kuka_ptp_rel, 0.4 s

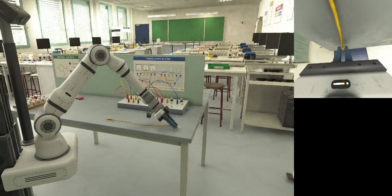R joints -10 37 103 -83 34 -58, 716 -9 28, 57 -47 -68, 65 76 2, 11. Torso joints 432. Base. Camera 260 -1012 525, 27 92 -29, 96 -29 -3

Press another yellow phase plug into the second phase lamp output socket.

PTP_REL {A1 0.31, A2 -2.51, A3 -12.17, A4 39.97, A5 5.19, A6 -26.44}
GRIP(0.4)
